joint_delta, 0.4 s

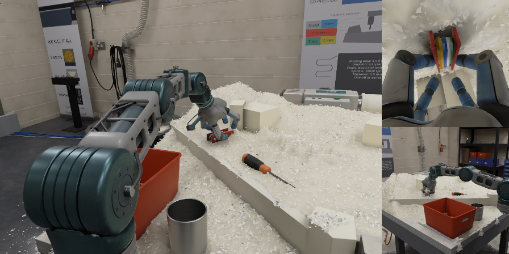R joints 37 -6 69 30 25 40 -20, 726 -557 942, 34 -58 -74, 71 -36 60, 49, tips 0 -36 157, 36 0 157, 0 32 156, -31 0 156. Torso joints 576. Camera -166 -138 1274, 91 -29 -31, -32 -95 -5

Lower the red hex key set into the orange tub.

R507491485524500492506460t500529485i457500474m500468483r532500483
